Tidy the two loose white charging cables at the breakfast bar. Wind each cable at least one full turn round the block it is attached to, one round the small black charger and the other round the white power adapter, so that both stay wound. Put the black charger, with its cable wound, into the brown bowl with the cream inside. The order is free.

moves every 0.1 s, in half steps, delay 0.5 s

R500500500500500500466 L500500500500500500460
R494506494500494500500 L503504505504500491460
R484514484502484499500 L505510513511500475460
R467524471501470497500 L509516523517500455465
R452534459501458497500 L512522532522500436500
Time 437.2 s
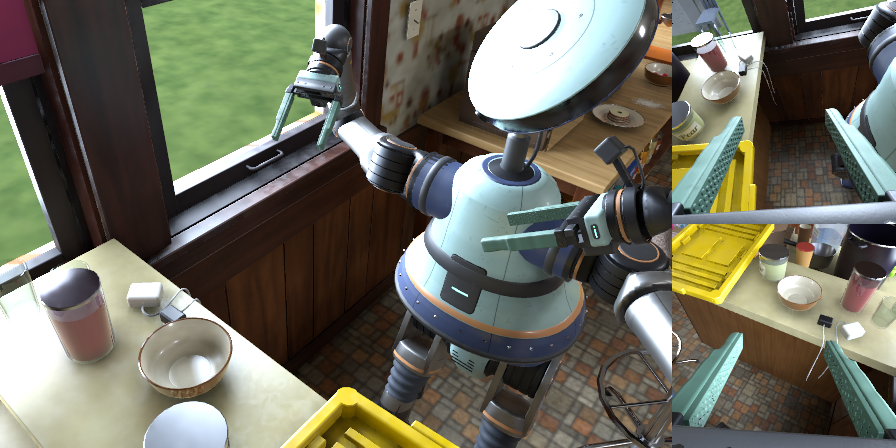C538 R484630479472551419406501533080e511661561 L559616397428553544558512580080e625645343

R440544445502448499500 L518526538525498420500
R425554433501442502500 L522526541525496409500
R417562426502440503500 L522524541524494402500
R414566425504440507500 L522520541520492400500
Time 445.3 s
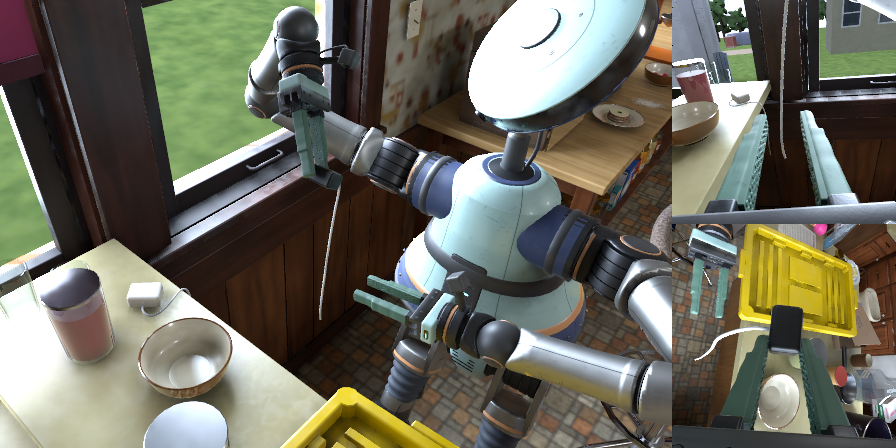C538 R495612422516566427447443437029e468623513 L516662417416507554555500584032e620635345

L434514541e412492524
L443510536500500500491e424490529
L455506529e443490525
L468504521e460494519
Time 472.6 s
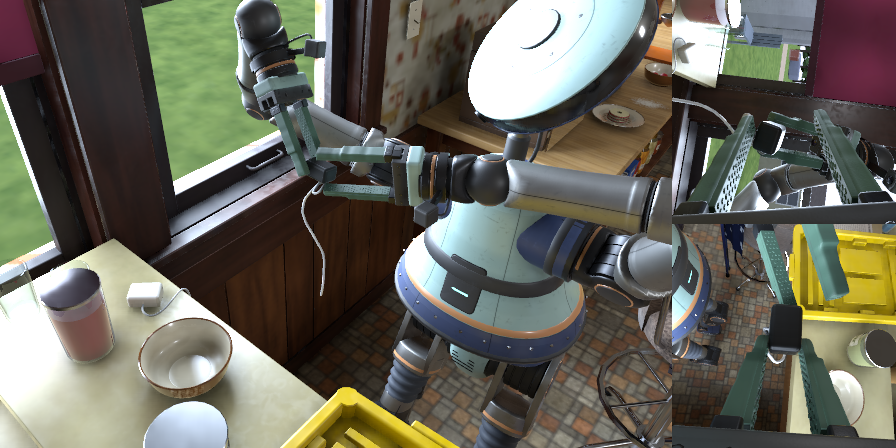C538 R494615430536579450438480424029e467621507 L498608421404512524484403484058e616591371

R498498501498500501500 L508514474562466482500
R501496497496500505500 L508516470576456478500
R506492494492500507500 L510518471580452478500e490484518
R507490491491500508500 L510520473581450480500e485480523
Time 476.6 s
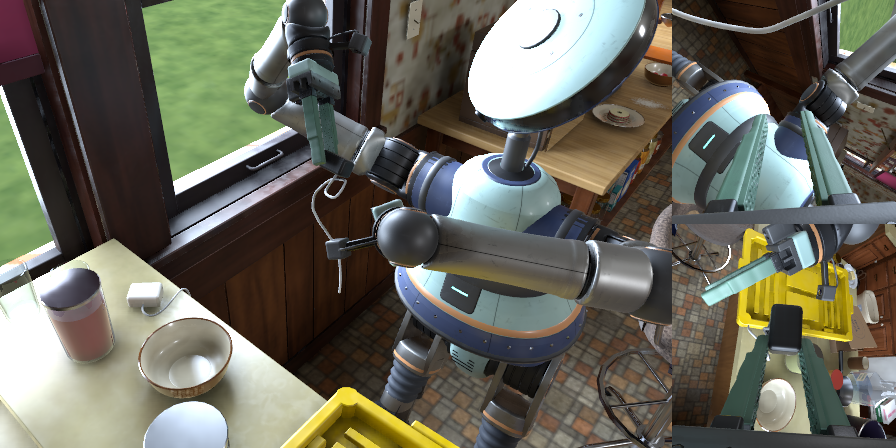C538 R499606421516566427447443437029e468619509 L523633421498553585458423547032e595607363

L490490499553474420500
L488492495554476419500
L490494494554480419500e531512486
L489496493556482418500e530504492
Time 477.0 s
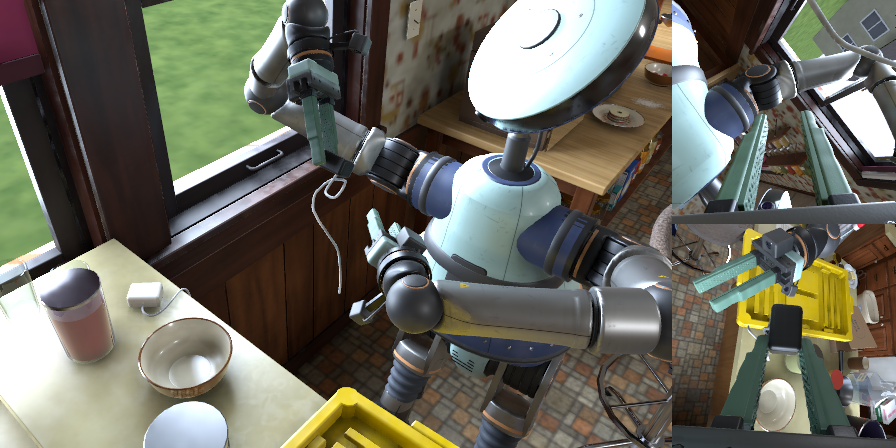C538 R499606421516566427447443437029e468619509 L522630423488512599410457495032e600615355

L486498492556484418500e531502493
L487500489556486418500e531502493
L488502488557488420500e532498495
L489506490558490421500e528498497
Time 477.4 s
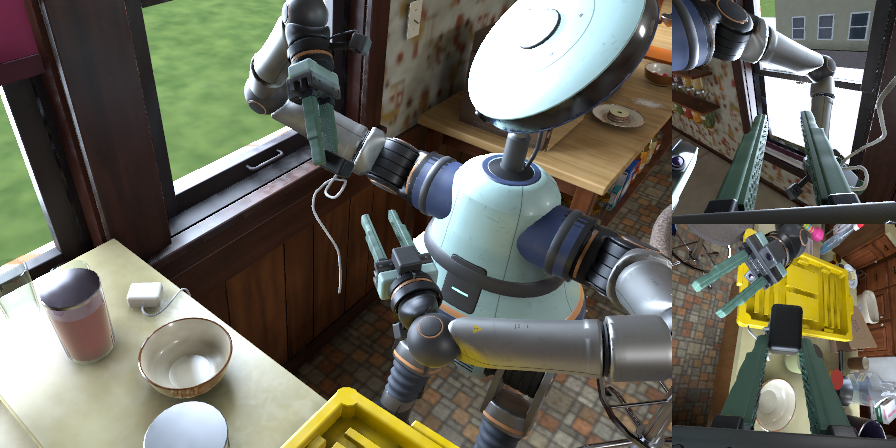C538 R499606421516566427447443437029e468619509 L520628422472488595405514474032e605619352

L489508490561492422500e527498498
L490510487564494423500e525498499
L492512486566494424500e524494502
L495514487568494427500e523492503
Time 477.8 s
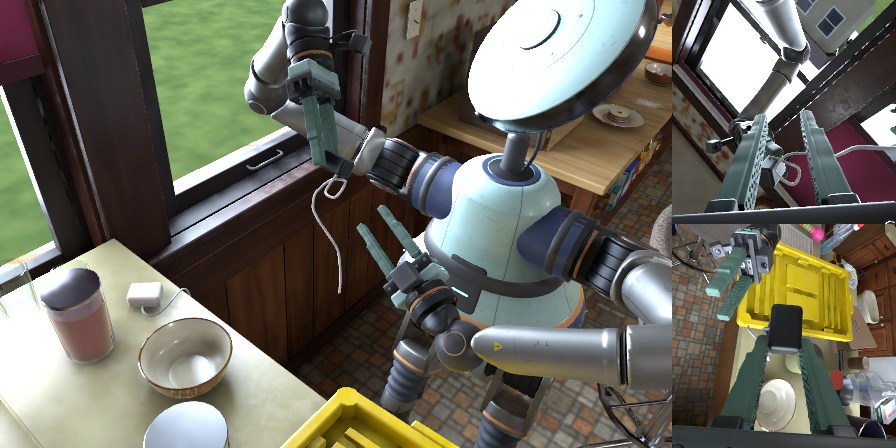C538 R499606421516566427447443437029e468619509 L518628420449474582436575484032e611620350

L496516489569496429500e520494502
L496518489569496429500e520494502
L496520489569494431500e520494502
L498518489562494440500e518504499
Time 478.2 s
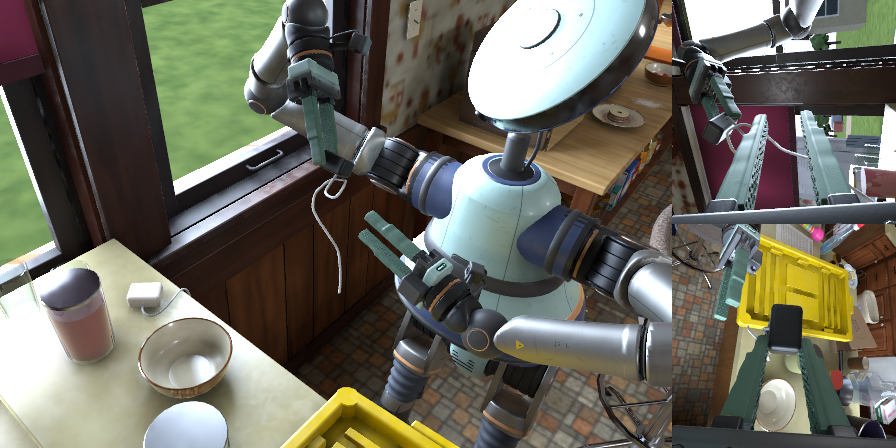C538 R499606421516566427447443437029e468619509 L515630418429476567490596524032e618619350

L500514493554496450500e515516494
L501510495540496462500e511518491
L501508497529496471500
L501504497514498485500
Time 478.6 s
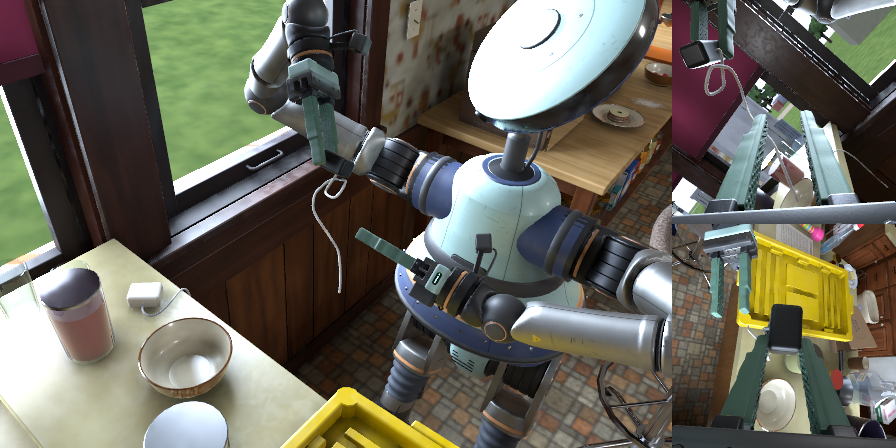C538 R499606421516566427447443437029e468619509 L514634415416488553538557572032e623618350

L500502500504500495500
L499500498
hold
L497498499500500500500
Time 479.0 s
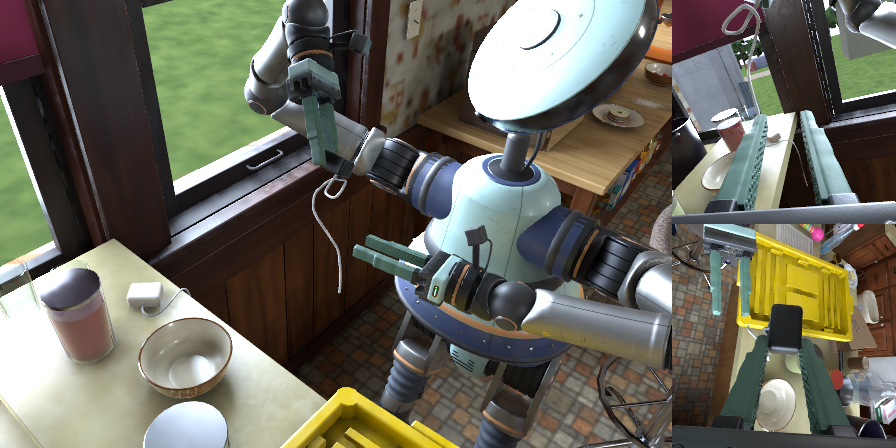C538 R499606421516566427447443437029e468619509 L514637414413500549548512587032e626620349

L487496489500504493500
L473492481501506486500
L456494484501506486500
L444496500501506486496
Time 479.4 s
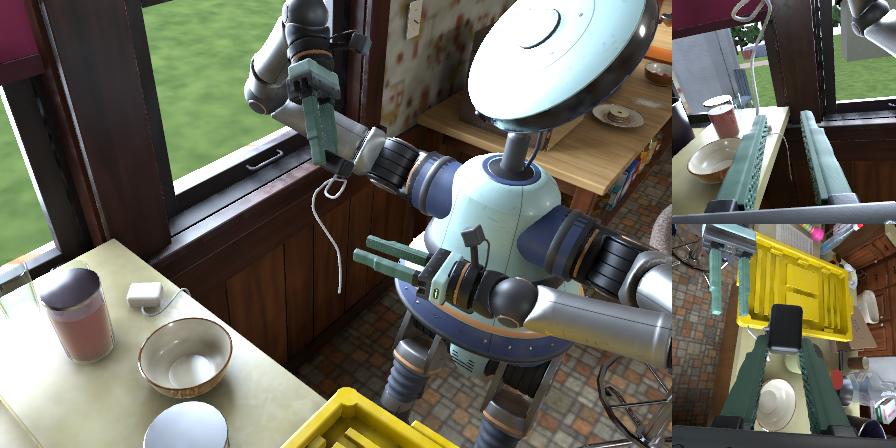C538 R499606421516566427447443437029e468619509 L514637414412501548548506587032e626620349

L444502515
L451504524501502497496
L465504523
L474504515
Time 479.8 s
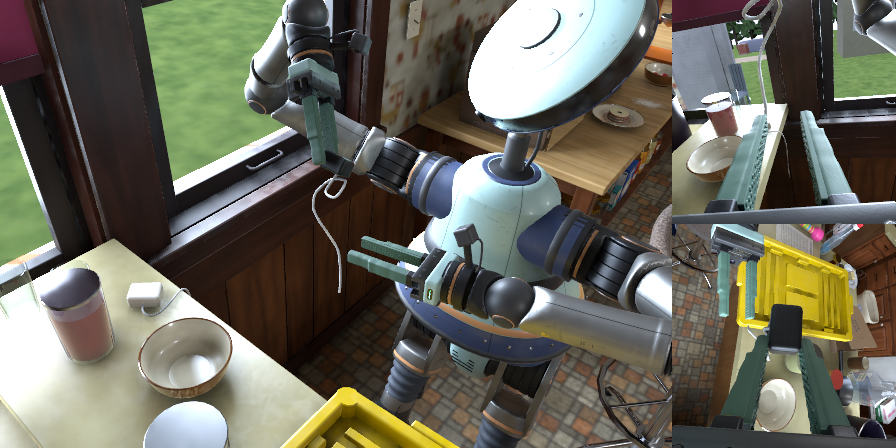C538 R499606421516566427447443437029e468619509 L510636411414507551551503586032e622625347

L486502508
hold
hold
L502500499500500500483
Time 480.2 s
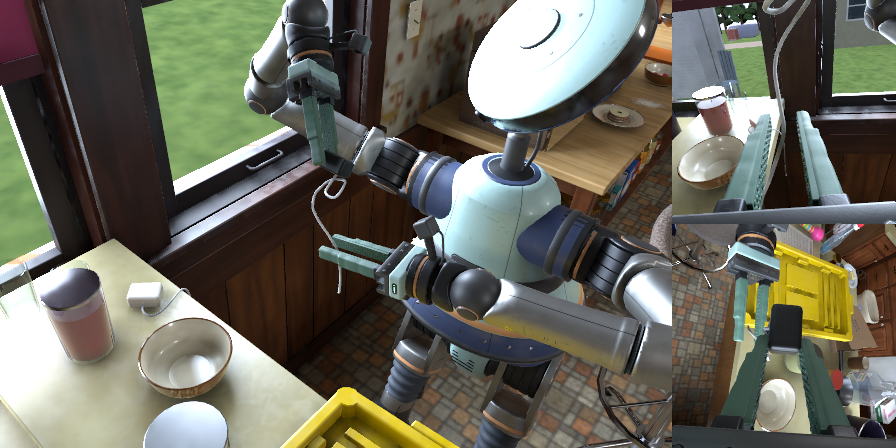C538 R499606421516566427447443437029e468619509 L500637414416511553554500584024e612624348

L500500500
hold
hold
hold
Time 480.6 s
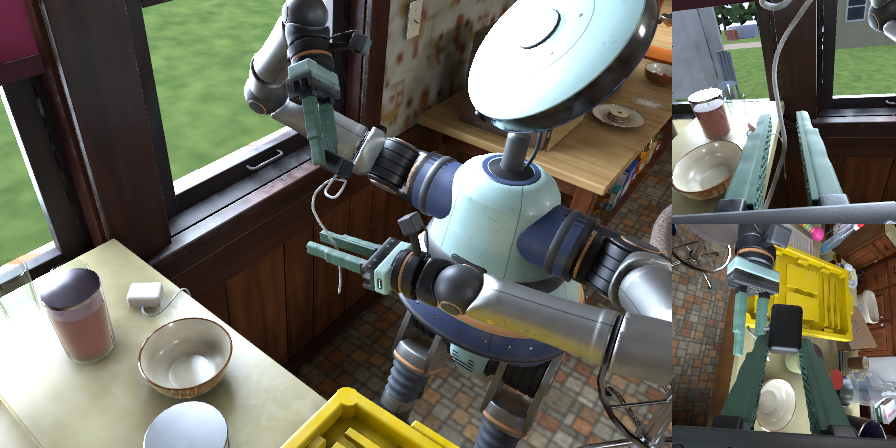C538 R499606421516566427447443437029e468619509 L496637416416511553554499584024e608622350

L500500500500500500497
hold
L500500500500500500504
hold
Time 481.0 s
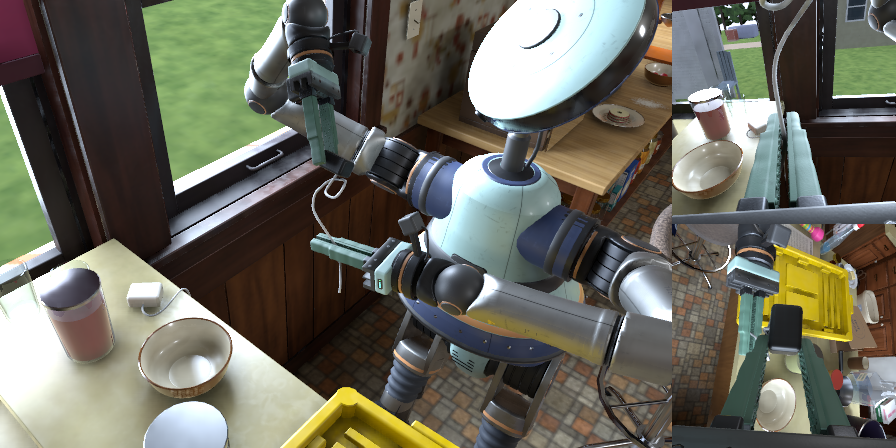C538 R499606421516566427447443437029e468619509 L496637416416511553554499584004e608622350

hold
hold
hold
hold
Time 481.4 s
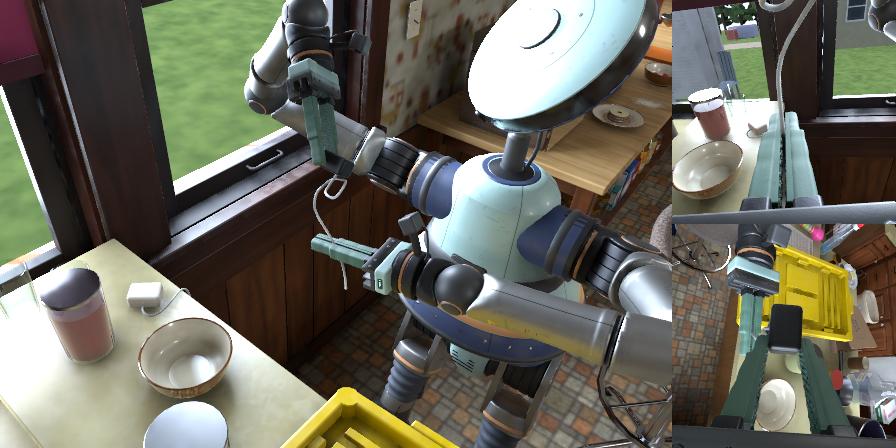C538 R499606421516566427447443437029e468619509 L496637416416511553554499584002e608622350

L500514504
L502530511
L502548515
L502562520
L503568521e477514500
L503568521
L503568521
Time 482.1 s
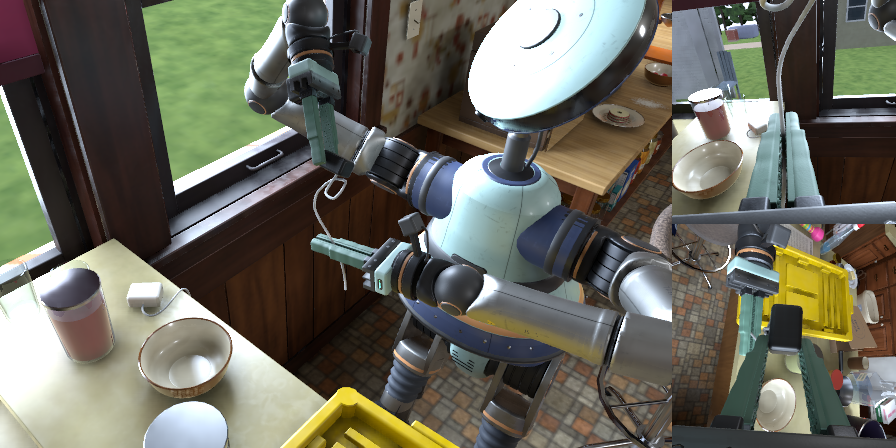C538 R499606421516566427447443437029e468619509 L496638416416511553554499584003e608622350

L503566521
L502558520
L503552517
L503540512
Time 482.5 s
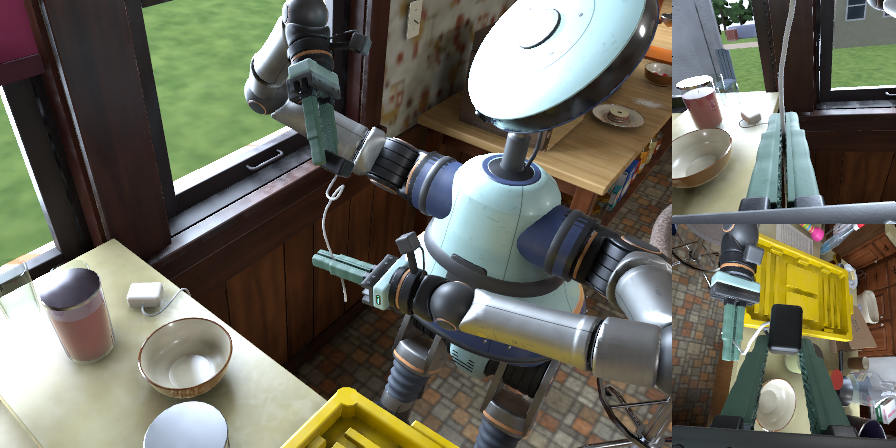C538 R499606421516566427447443437029e468619509 L497652421416511553554499584003e602625350

L501528509
L500516504
hold
hold
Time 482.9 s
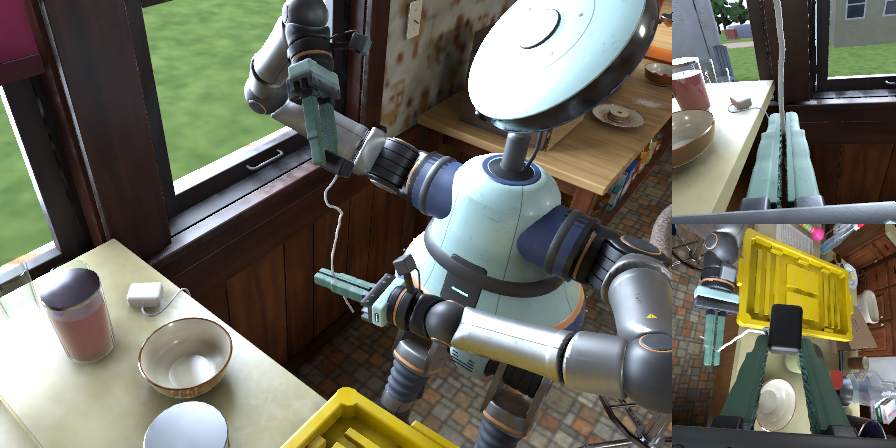C538 R499606421516566427447443437029e468619509 L497666425416511553553499585003e596631351

hold
R512482509509498492500 L505486497495502503500
R527462519520496483500 L512470493491504508500
R538446529529492474500 L517456490484504512500e528462500
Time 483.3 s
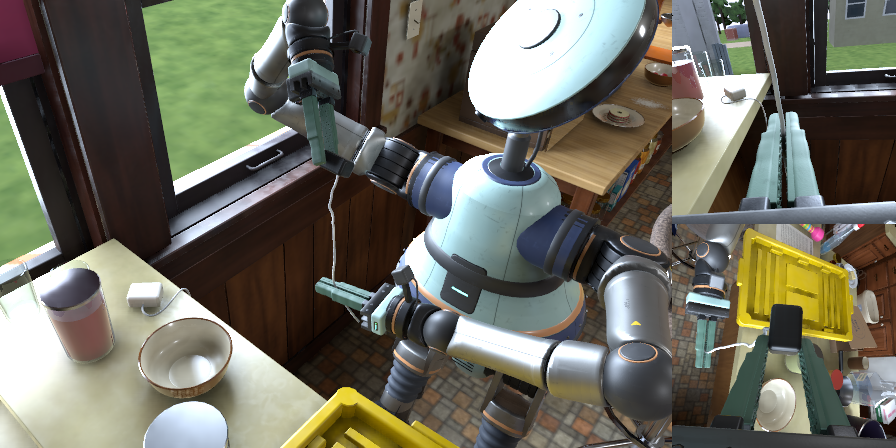C538 R499606421516566427447443437029e468619509 L497671427416511553553499585003e594633351

R539438535533492466500 L514448480473504518500e534450503
R528450535531490466500 L485444446458498527500
R518468527524490470500 L454446406448490533500
R509488507511492484500 L440450387448484533500
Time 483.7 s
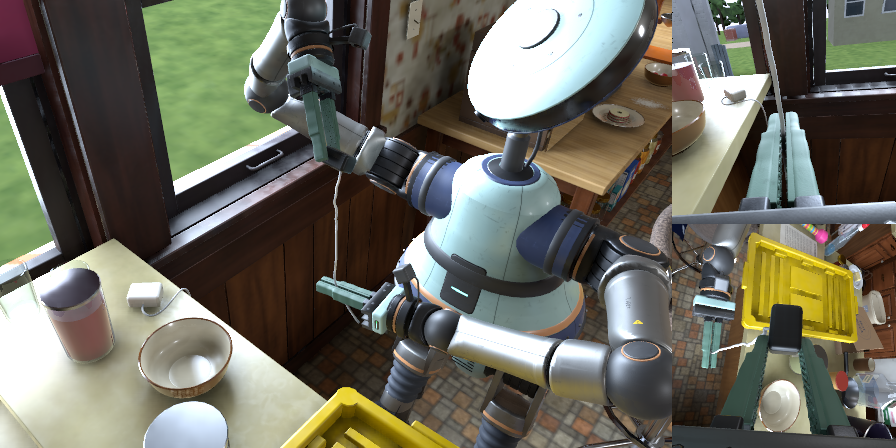C538 R501603423521570432445451432029e469615505 L499668426416511554554504584003e596631350

R508500493502492496500e503496494 L434452381451482531500e511486503
R508510486498492504500 L435444378453480530500
R509516483497492506500 L437436377453478530500
R507524484497490506500 L441420381448480533500e496492505
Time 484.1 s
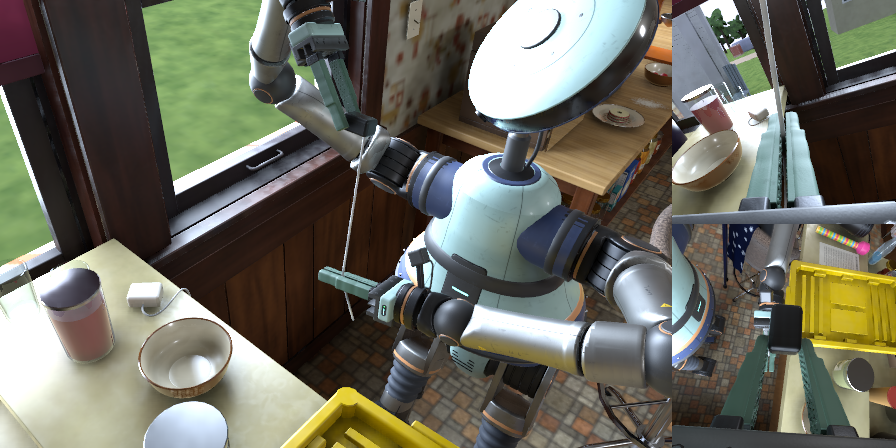C538 R507594429540576449442478422029e473608498 L498656418414509551551531580003e602623351

R506530487496490509500 L450408392440482533500
R503534494496492509500 L461392411437482535500
R503536501496492509500 L474380432437482535500e493466520
R499536503496494509500 L484368454434484534500e495454526
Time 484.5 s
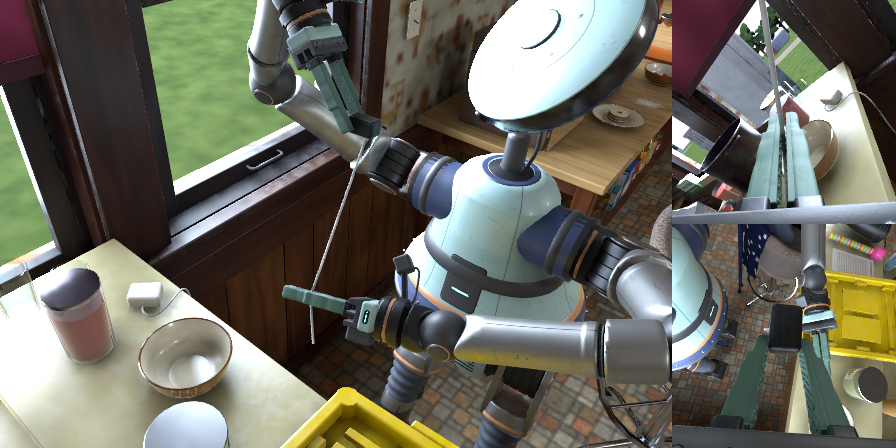C538 R509595427543577453445481419029e473607496 L485644394407504536529568567003e605620351

R496536505498496508500 L493362476432488534500e498450532
R494536506498496508500 L501358502429490533500e499450533
R489536504498498508500 L509360523427490534500e501452537
R486532504497500506500 L516368546426492532500e505452539
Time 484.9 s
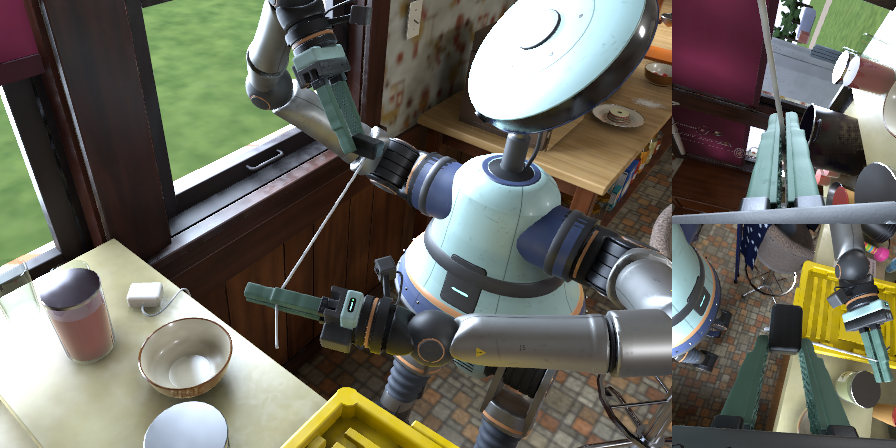C538 R510603424540578453452474416029e471610496 L475619373403492523498596527003e603615355

R485530502498502504500 L521382562427496529500
R486526499499502503500 L522406564438498525500
R487520498499502503500 L519436552453498519500
R493514500 L512466528474498511500
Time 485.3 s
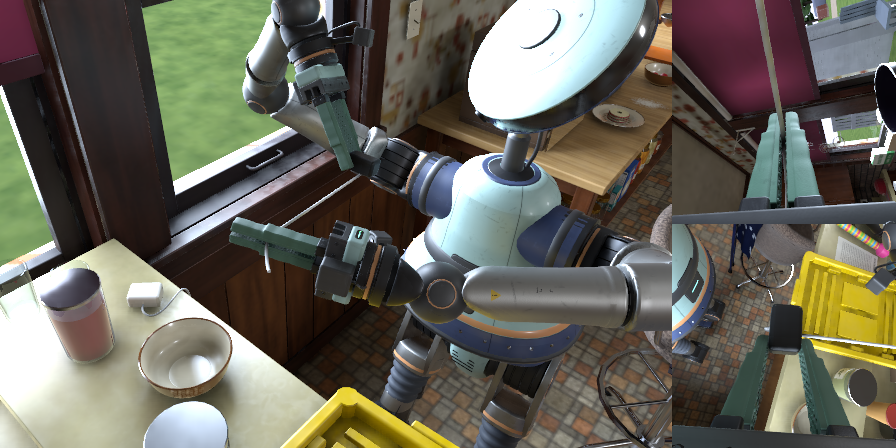C538 R508610424536579451454469417029e469614499 L476590373405480523475593475003e604604362

hold
hold
hold
R495512499503502501500 L507480524483500507500
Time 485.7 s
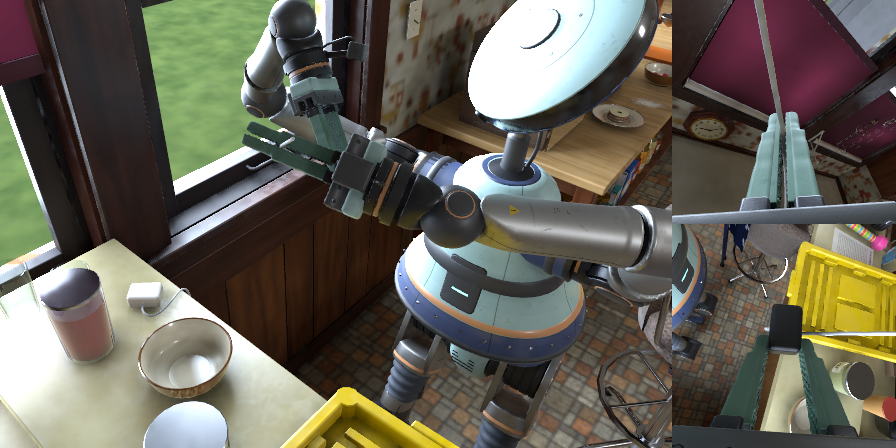C538 R505614424534579448453466418029e468617502 L479571385408476530462570440003e605597368

R488516495503504501500 L519462556463500515500
R480518493503506501500 L532456593443502522500
R474518487500508500500 L539460617429502526500e519468535
R470514481501508497500 L545478631422506530500e519470533
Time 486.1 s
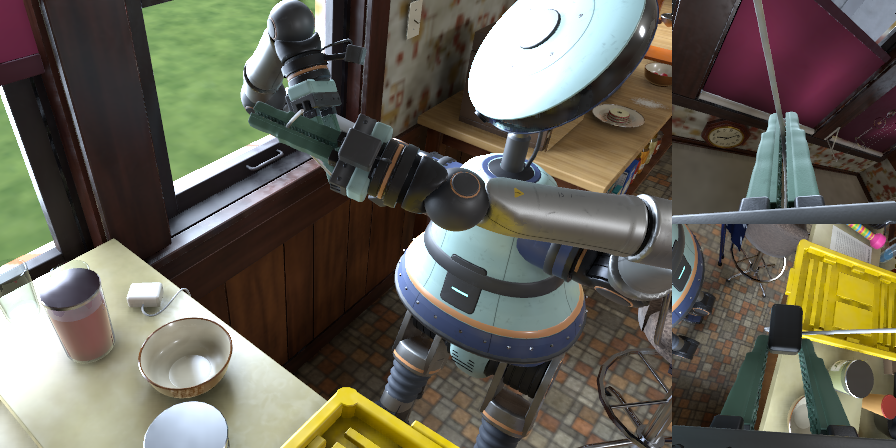C538 R505614424533578448453466419029e468618502 L481569388408476531461564434003e605595370

R468510477502510496500 L551500637417508533500e519480524
R465504472502510496500 L554526631415510537500e515492510
R463502469501510495500 L554550615416512538500
R459502466503512494500 L553578597413516542500
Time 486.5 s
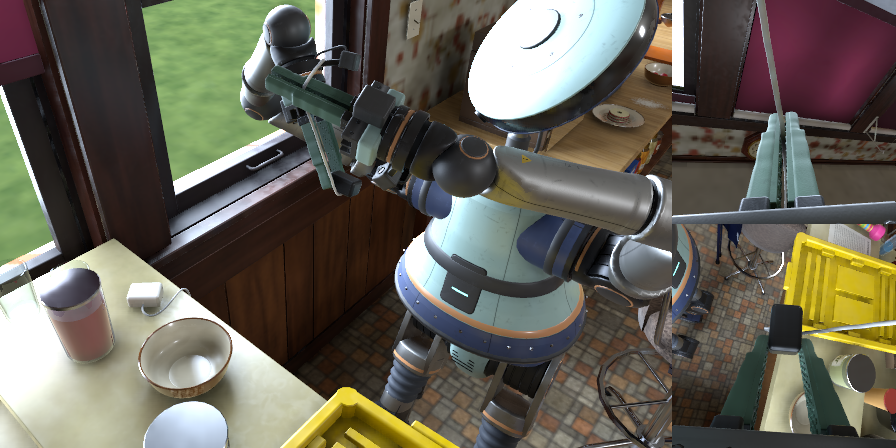C538 R501617422532579447449467421029e467619503 L487561405412476541453528416003e608591374

R457498467502514492500 L548600576413518545500
R459494466502514492500 L539622554414518546500
R463492469502512492500 L529634534417520549500
R470490473503510494500e505486481 L521642516423522550500
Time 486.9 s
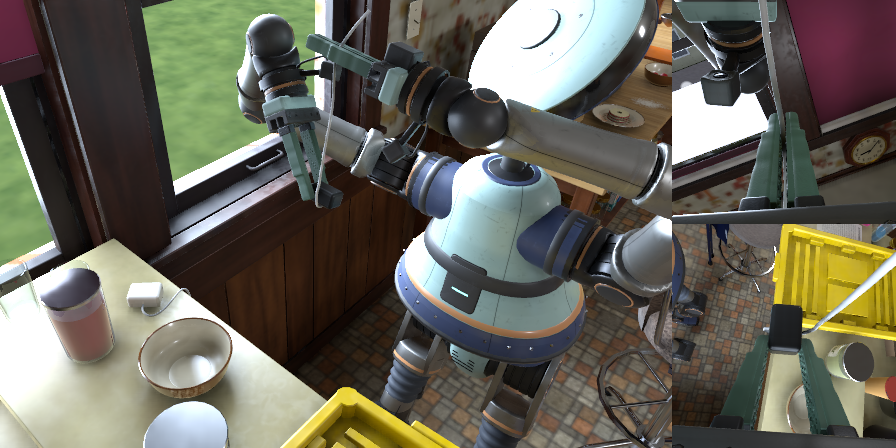C538 R494618417531579446444469423029e466620501 L497563431419484557449470419003e611588377

R481486479501510495500 L514640501428524554500
R499476494501506497500 L511634496432524561500
R515470505501502497500 L509628492431524569500
R527466514501498497500 L499610487434522574500
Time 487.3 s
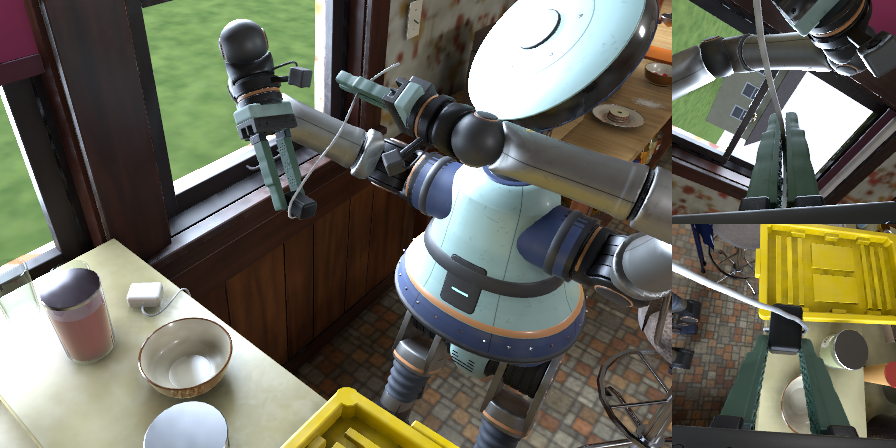C538 R485618410530578445434476429029e466619495 L507590446431502572467410471003e609595369

R533468520502496499500 L489594478437518574500
R530476519500496500500 L483570475449512563500
R523484515 L481550476461508548500
R511492510499498498500 L487526487479504527500
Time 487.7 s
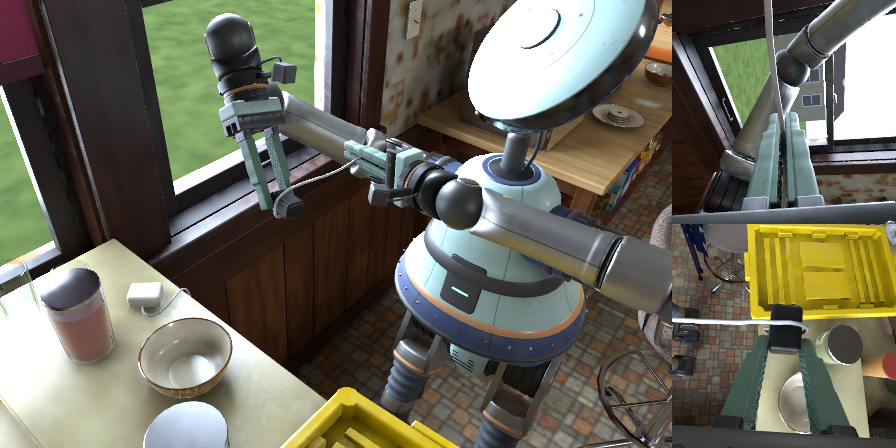C538 R483614408530578445430479432029e467616493 L509616446439511578504402517003e604607359

R502496503
hold
hold
R506494506 L489514486487500517500
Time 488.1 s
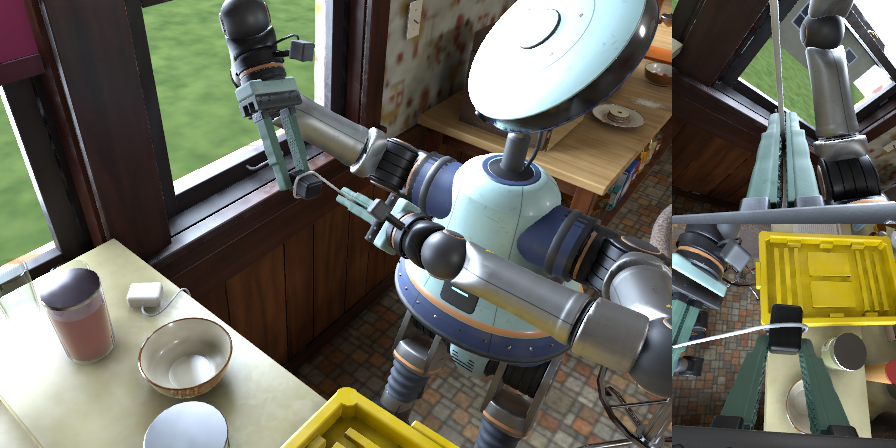C538 R489608411532578446432479430029e469613493 L506634441440514579551431551003e599623352

R511492514502498499500 L476526468471500538500
R516492523 L461528446456498556500
R519494528500496500500 L450526432446494569500
R523498531501494502500 L442514422439490573500e502542492
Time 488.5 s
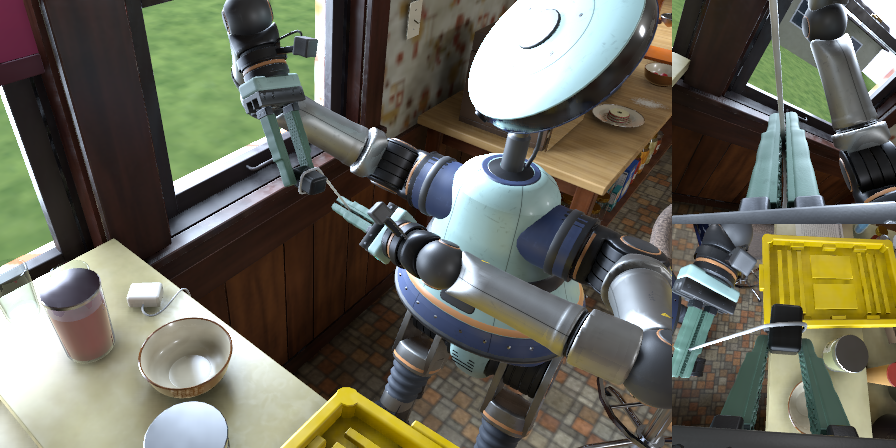C538 R490608412533578446432479429029e469613493 L505636440440515579557438555003e598627351

R524504528503492501500 L440498419434488574500e500532496
R523508523502492499500 L446480425432488570500e499518498
R523510519502492499500 L451466434430488567500e496510500
R519510517502492499500 L458452441427488564500e490500503
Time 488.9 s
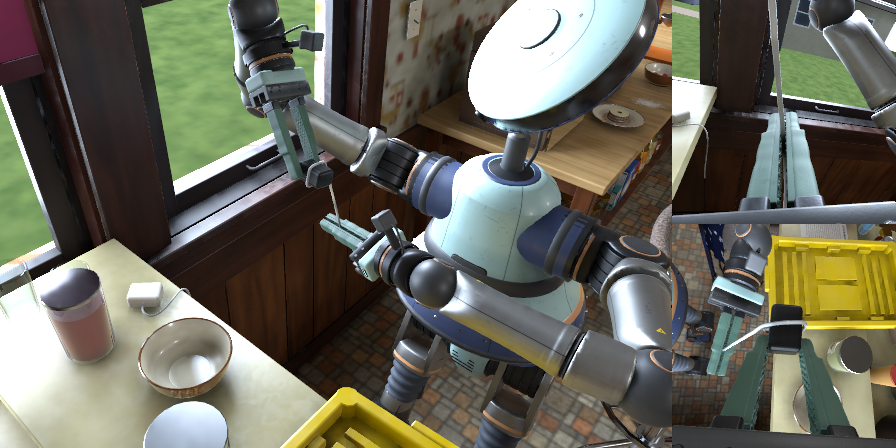C538 R493607415533578447433480428029e469613494 L499641431435514574570474566003e597634349

R518512515502492499500 L465438449426490563500e493488504
R515514514502492499500 L473424458425490561500e496476505
R512514512502494499500 L481412467422488560500e497464506
R509514511502494499500 L493404481418488558500
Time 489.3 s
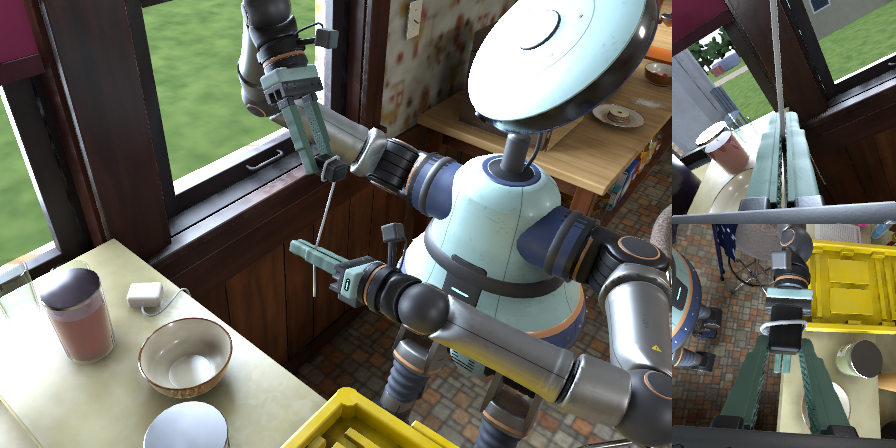C538 R498608421535579450438480424029e469614498 L486639413421508561555553564003e597642348

R505516509 L502404496419490555500
R502514508500496500500 L511412510418492551500
R499510505 L515422521415494548500
R498508504 L520430534414494546500
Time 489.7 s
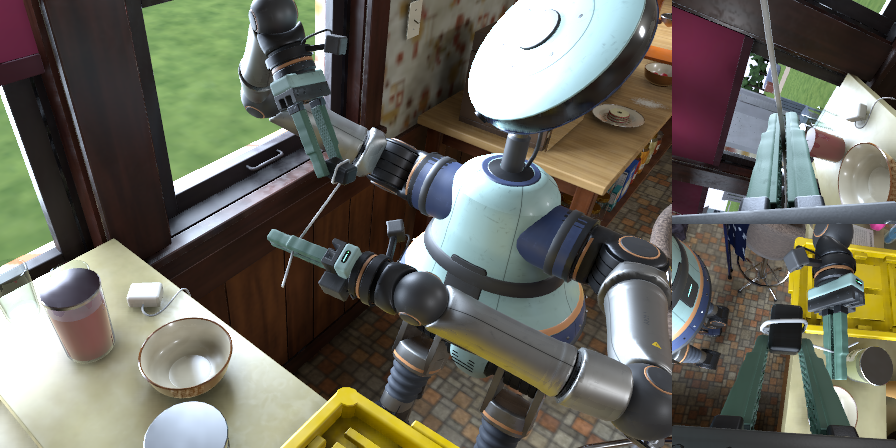C538 R501611424537579452441480422029e468616499 L481626405415504552522593529003e596639349

R495508503 L525440543414496544500
R492506502 L532450553413498545500e520438523
R488504500 L535462563413500545500
R487502498499502503500 L538476568414500544500
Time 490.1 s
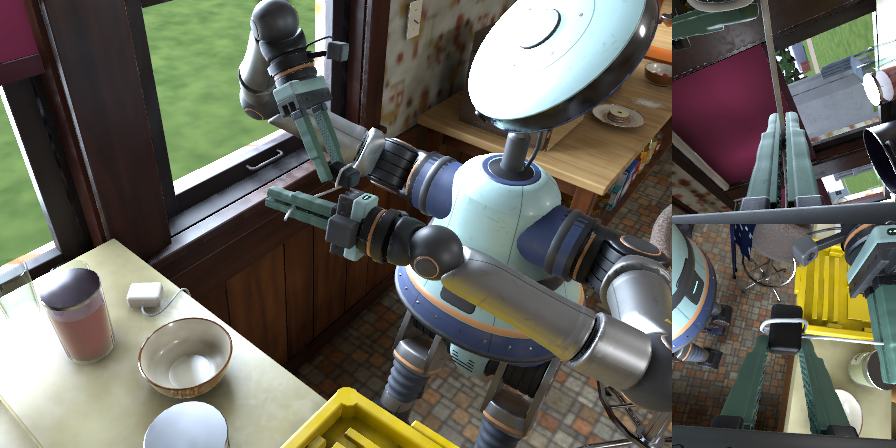C538 R502614425539579453443480420029e467618501 L482606405411499545483593468003e597629351

R485500498 L540490572415502545500
R485498498498504501500 L542504571414506546500
R483494499 L540518564414508546500
R488490500498502501500 L537532555416508547500
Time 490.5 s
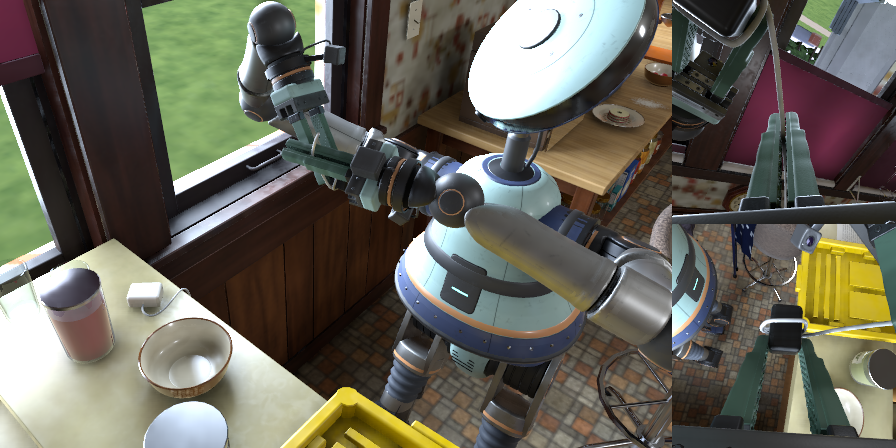C538 R501615426539579453444481420029e467619502 L487594415410498543460545420003e600616355

R494488501500502500500 L534544545418508546500
R499488503502502499500e505490501 L527550533422508541500
R502488503502502496500e505488501 L522554526427506538500
R508490505504502495500 L519554517434504534500
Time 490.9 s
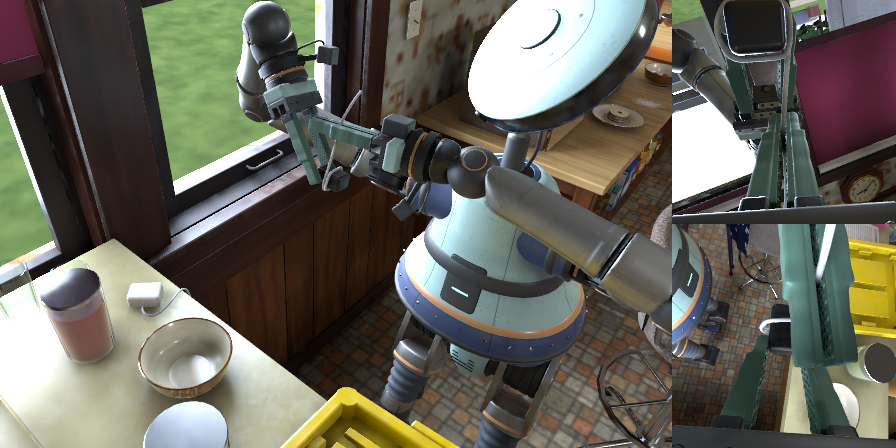C538 R497615426537579452442479421029e467619502 L497594431412497548456465417003e603608359

R510492501506502494500 L516550507441504530529
R511494496 L513538499453504526500
R512496493503502498500 L512530493466502518500
R507494489502502499500 L514540496478502506500
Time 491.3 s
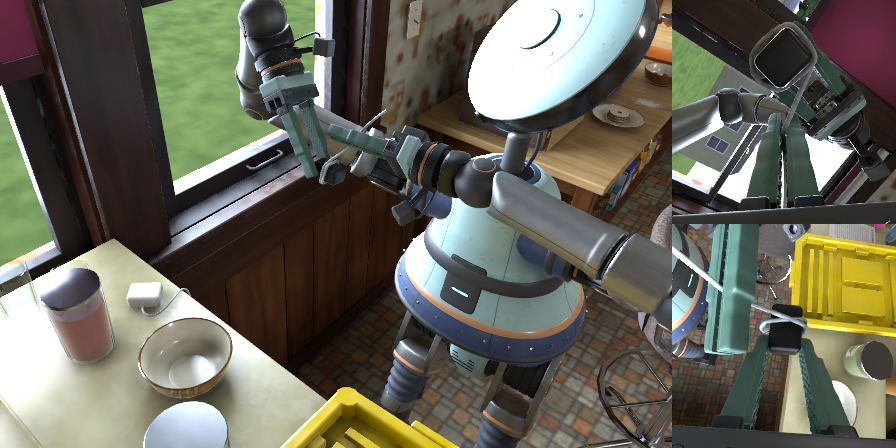C538 R497613426538579452442480421029e467618502 L502602438415498553470419450003e604608358

R498492485497502499500 L522558506490504494500
R493494481496504500500 L523564507497504488500
R488498479497504502500 L523558500501502486500
R475502489498504504500 L526544485502498487500
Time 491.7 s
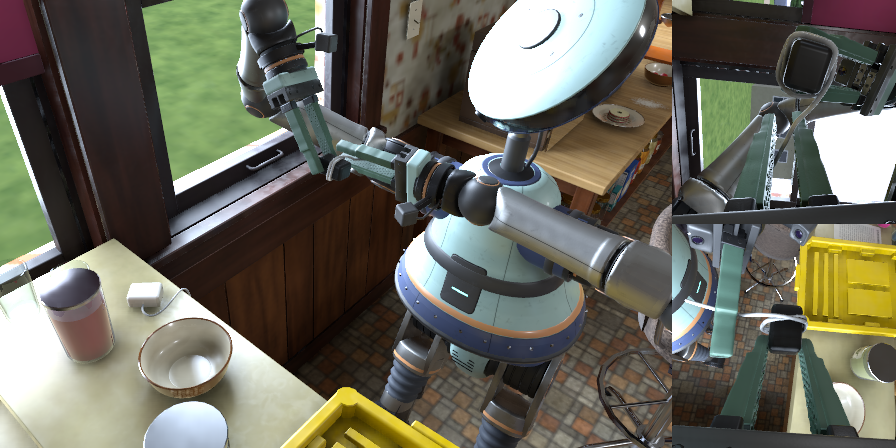C538 R499611426540580454441484421029e468616501 L505611439416502555490401487020e605608358

R464506503498504504500 L528536469504494491500
R462506511499504503500 L523522468503494494500
R469506511501504502500 L516512472502496496500
R482504506 L509504483
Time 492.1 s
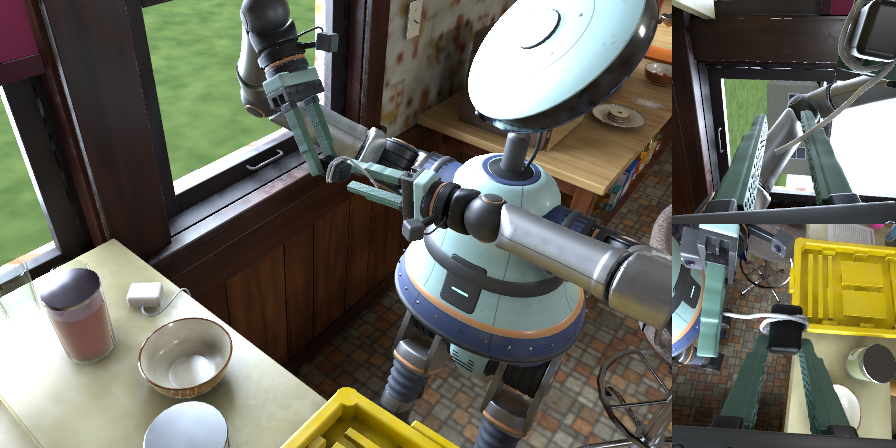C538 R498610422538579452439483423029e468615498 L510624440418510556485401495032e608611355

L503502494502498499500
hold
hold
hold
